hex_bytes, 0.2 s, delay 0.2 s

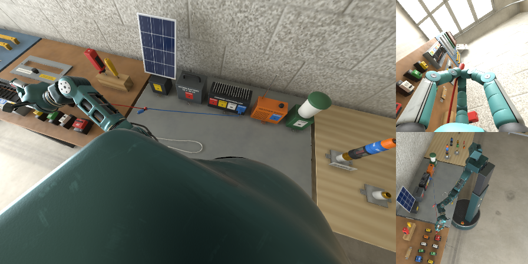R -617 396 364, -91 3 41, 34 -50 80, 1, tips 0 -10 152, 4 3 149, -9 5 152. Base. Head 41 64. Camera 720, 0 90 44, 100 0 0

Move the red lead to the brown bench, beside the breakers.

8187F481F800800800FFF8008147F37EB7F27ED81A7F37ED800800800800800
